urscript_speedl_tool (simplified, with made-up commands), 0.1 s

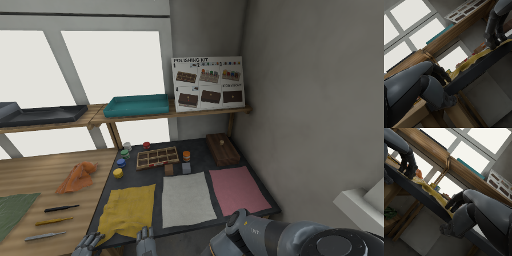R -200 730 262, -23 75 62, -26 -66 70, 42, tips 17 23 123, 27 81 124, 6 82 124, -15 77 121. L -385 729 248, 0 70 71, 0 71 -70, 39, tips 18 -22 124, 26 -77 125, 6 -78 125, -15 -72 121. Base. Head -25 32. Camera 720, 0 53 85, 100 0 0

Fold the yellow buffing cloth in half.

right: speedl(in_tool([0.001, 0.018, 0.001, -0.07, 0.03, 0.02]), a=5)
right: rq_move(160)
right: set_thumb([0.005, 0.019, 0.005])
right: set_index([-0.001, -0.015, 0.001])
right: set_middle([0.000, -0.010, 0.004])
right: set_ring([0.000, 0.000, 0.000])
left: speedl(in_tool([-0.009, 0.005, -0.006, 0.00, 0.00, 0.00]), a=5)
left: rq_move(195)
left: set_thumb([0.003, -0.017, -0.005])
left: set_index([0.000, 0.000, 0.000])
left: set_middle([0.000, 0.000, 0.000])
left: set_ring([0.000, 0.013, -0.001])
set_base([0.000, 0.000, 0.00])
set_head([0.00, 0.00])
